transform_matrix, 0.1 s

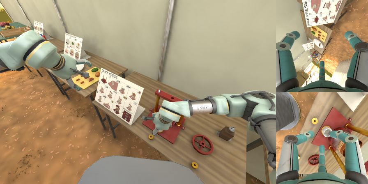R 429 -73 165, 25 8 -97, 86 -48 18, 50, tips 0 -33 147, 29 16 146, -28 16 146. L 509 343 442, 64 18 -74, -71 -22 -67, 130, tips 0 74 147, 63 -36 147, -63 -36 147. Base. Head 6 44. Camera 108 9 737, 72 7 -69, 10 -100 0
right matrix: 0.445 0.861 0.246 0.429 0.876 -0.476 0.081 -0.073 0.187 0.180 -0.966 0.165; gripper: 0.050; thumb: 0.000 -0.033 0.147; index: 0.029 0.016 0.146; middle: -0.028 0.016 0.146
left matrix: 0.279 -0.712 0.644 0.509 -0.960 -0.217 0.176 0.343 0.015 -0.668 -0.744 0.442; gripper: 0.130; thumb: 0.000 0.074 0.147; index: 0.063 -0.036 0.147; middle: -0.063 -0.036 0.147
base: 0.000 0.000 0.000
head: 0.099 0.764

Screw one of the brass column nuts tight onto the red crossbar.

right matrix: 0.426 0.900 0.092 0.430 0.901 -0.431 0.038 -0.053 0.074 0.067 -0.995 0.109; index: 0.029 0.017 0.146; middle: -0.028 0.016 0.147
left matrix: 0.279 -0.711 0.645 0.509 -0.960 -0.217 0.176 0.343 0.015 -0.668 -0.744 0.442; gripper: 0.131; middle: -0.063 -0.037 0.147
head: 0.098 0.764
